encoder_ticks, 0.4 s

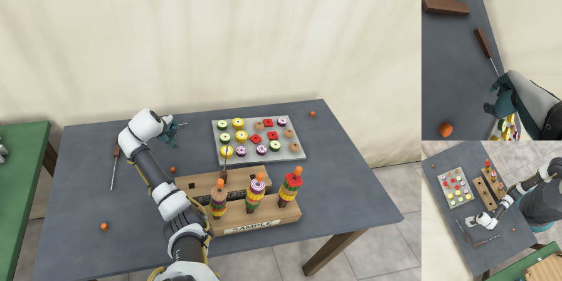R joints 32 28 75 -8 -82 5, 505 -548 47, -34 -39 -85, 88 -44 -16, 16, tips 15 25 124, 15 69 125, 6 44 74, -10 40 66, -21 39 60. Torso joints 299. Base. Camera -8 -178 791, 44 -48 -76, -71 -70 4
2408,2363,2899,1958,1111,2104,16,15,25,124,15,69,125,6,44,74,-10,40,66,-21,39,60,299,0,0,2048

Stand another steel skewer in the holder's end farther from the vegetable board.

2507,2388,2783,2131,1198,2144,16,15,25,124,15,69,125,6,44,74,-10,40,67,-21,39,59,299,0,0,2048
